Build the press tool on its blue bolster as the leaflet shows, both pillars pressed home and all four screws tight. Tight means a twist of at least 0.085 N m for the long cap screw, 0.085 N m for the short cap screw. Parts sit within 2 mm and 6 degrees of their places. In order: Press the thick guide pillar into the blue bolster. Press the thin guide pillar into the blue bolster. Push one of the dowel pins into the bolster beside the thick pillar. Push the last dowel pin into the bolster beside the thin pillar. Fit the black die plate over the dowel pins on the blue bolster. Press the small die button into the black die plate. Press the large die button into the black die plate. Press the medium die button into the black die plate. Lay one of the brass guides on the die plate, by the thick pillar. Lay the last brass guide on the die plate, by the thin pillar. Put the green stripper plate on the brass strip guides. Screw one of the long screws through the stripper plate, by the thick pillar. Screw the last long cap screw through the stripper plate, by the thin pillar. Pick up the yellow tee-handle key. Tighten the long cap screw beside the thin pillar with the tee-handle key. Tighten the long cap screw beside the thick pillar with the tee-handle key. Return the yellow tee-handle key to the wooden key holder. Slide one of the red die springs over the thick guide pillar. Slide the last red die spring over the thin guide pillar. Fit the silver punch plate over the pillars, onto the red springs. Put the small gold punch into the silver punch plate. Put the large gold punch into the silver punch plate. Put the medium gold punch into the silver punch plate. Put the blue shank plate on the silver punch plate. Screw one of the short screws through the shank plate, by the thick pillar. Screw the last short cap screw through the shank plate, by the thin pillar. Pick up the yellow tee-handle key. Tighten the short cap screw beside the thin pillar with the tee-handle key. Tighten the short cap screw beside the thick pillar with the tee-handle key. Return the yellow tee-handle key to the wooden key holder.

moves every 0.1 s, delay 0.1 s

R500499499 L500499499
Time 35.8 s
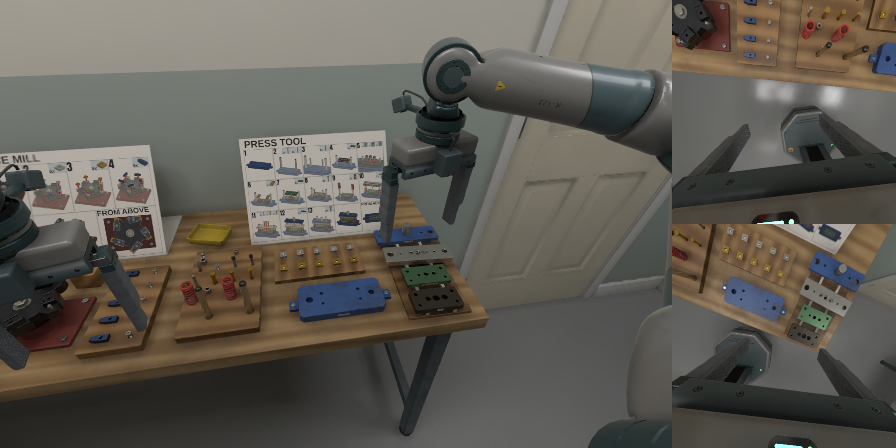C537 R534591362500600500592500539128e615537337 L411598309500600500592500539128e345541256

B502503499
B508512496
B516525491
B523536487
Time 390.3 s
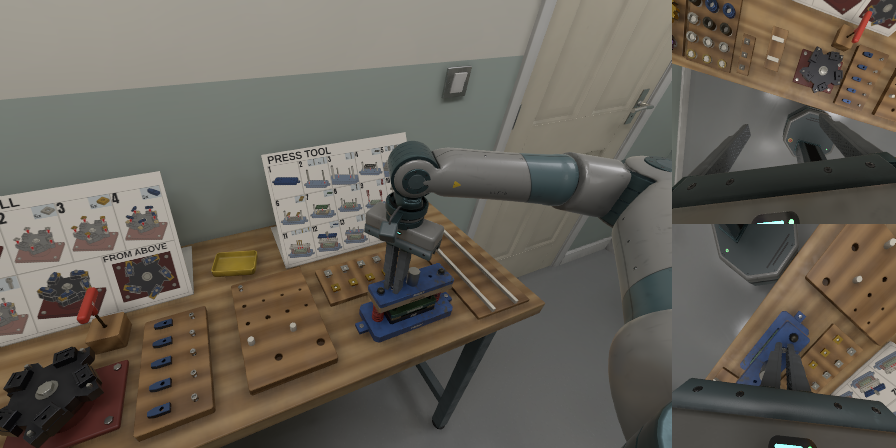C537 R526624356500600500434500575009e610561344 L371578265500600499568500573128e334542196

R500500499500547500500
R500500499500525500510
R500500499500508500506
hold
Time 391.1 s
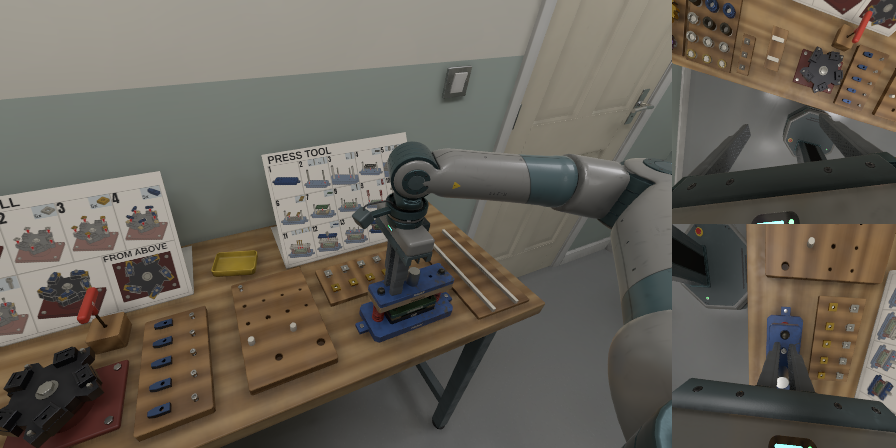C537 R526624356500600500465500594015e610562344 L371578265500600499568500573128e334542196

R500488499500441500500e497493502
R500493499500435500500e497495502
R501498499500434500500e498499501
R501500499500434500500
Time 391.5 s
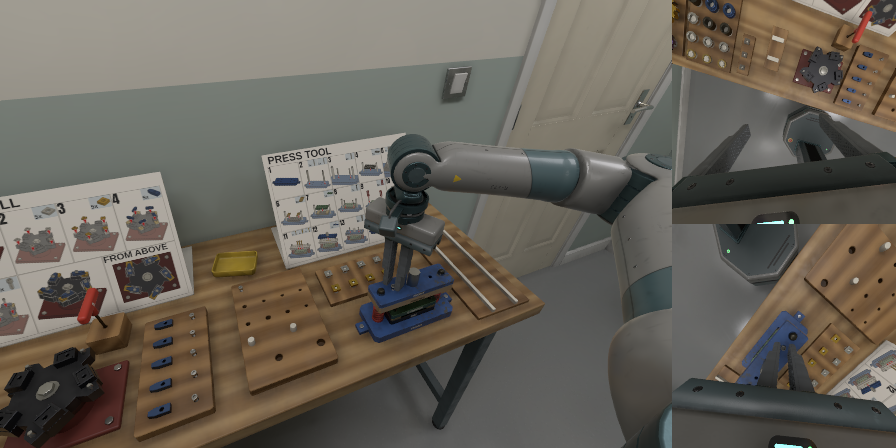C537 R526621356500600500410501543015e609560344 L371578265500600499568500573128e334542196

R501499500500435501500
R501500499500435501500e499500500
R501499499500435500500
R501499499500434500500
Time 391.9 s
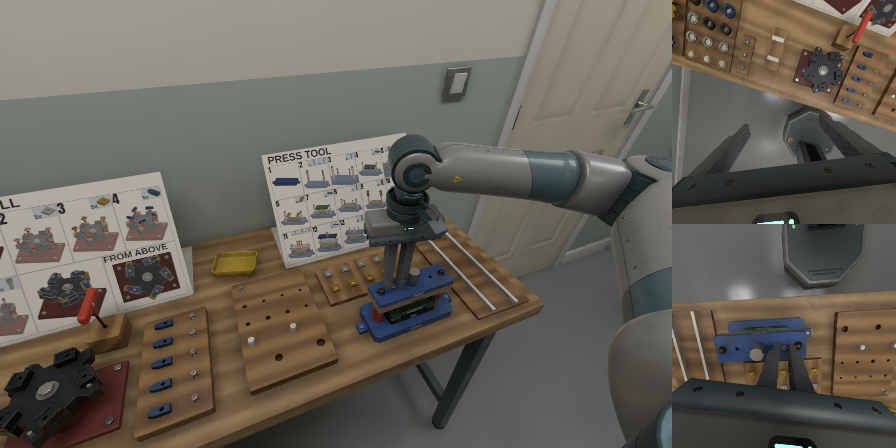C537 R526622356500600500407500463015e610561344 L371578265500600499568500573128e334543196

R500499499500434500500
R500500499500435500500e499499501
R501499499500435500500
R501499499500435500500
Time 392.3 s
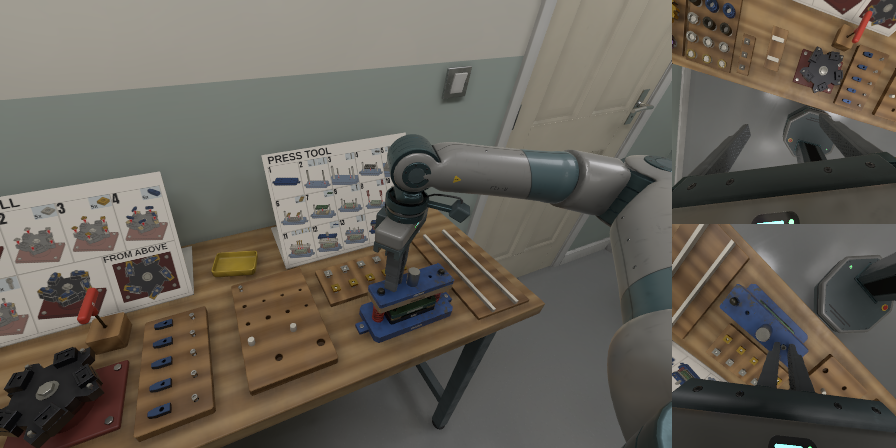C537 R526621356501600500464500407015e609561344 L371578265500600499568500573128e334542196

R501499499500435501500
R500500499500435501500e499501500
R501500500500434500500
R501499500500434500500
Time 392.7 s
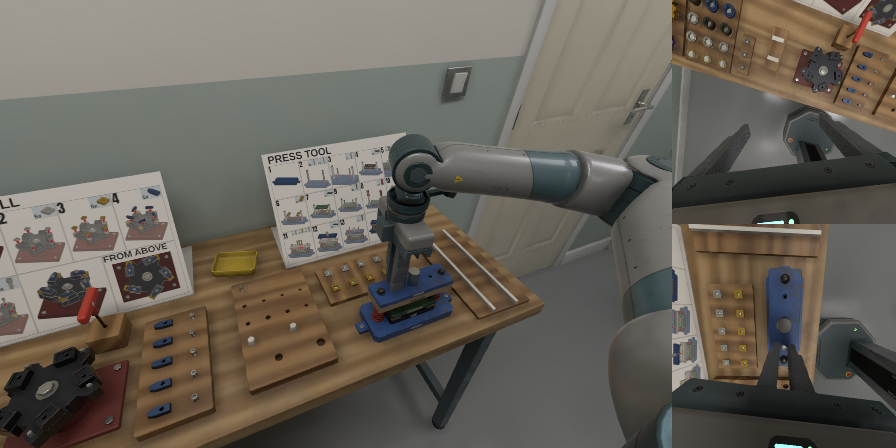C537 R526621356500600500544500410015e610561344 L371578265500600499568500573128e334542196

R501499499500435500500e497500501
R500499499500435500500
R500499499500435500500
R501499499500434500500e498499501
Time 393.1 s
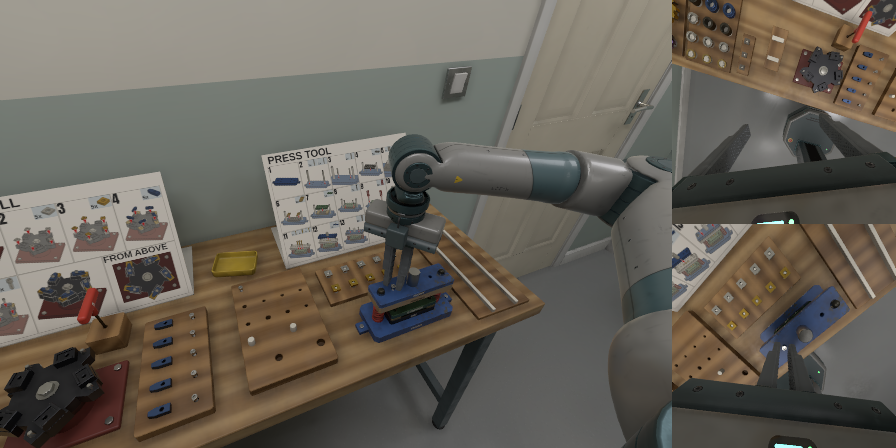C537 R526622356500600500596500471015e610561344 L371578265500600499568500573128e334543196

R501500499500434500500
R501504499500435500500
R501510499500435500500
R501510499500435500500e497502501
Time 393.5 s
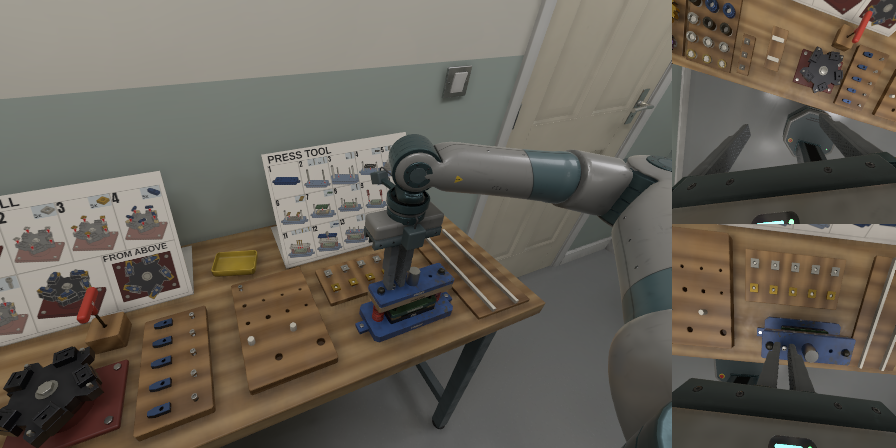C537 R526623356500600500586500551015e610562344 L371578265500600499568500573128e334542196

R500506499500435500500
R500502499500449500500
R500501496500470500500
hold
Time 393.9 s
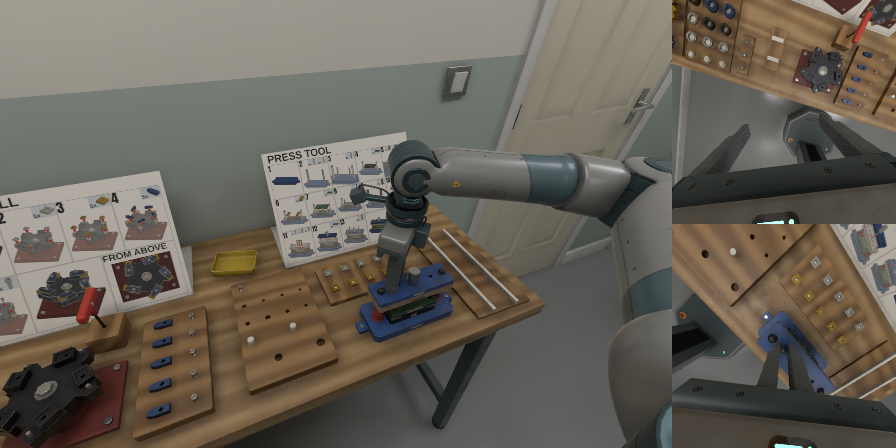C537 R526624356500600500538500592015e610562343 L371578265500600499568501573128e334542196

hold
hold
R501499500500500500485
R501497500
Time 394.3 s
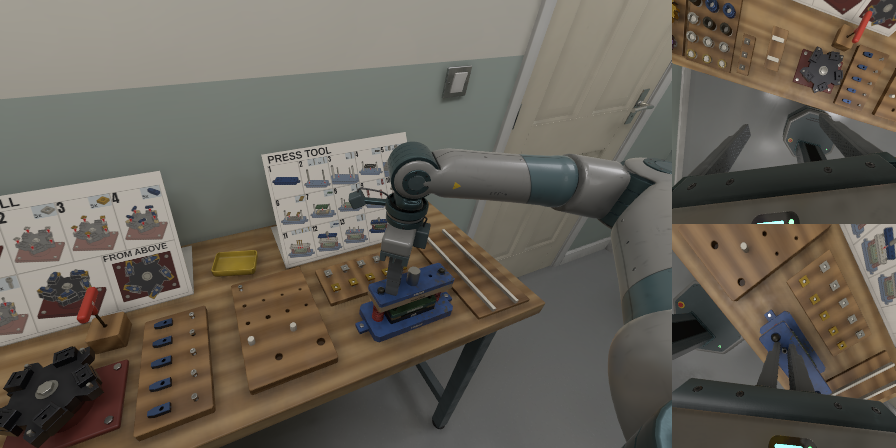C537 R526624356500600500536500593009e610562344 L371578265500600499568500573128e334542196

R501496500500504500500
R501496500500523500500
R501496500500545500500
R501496500500560500500
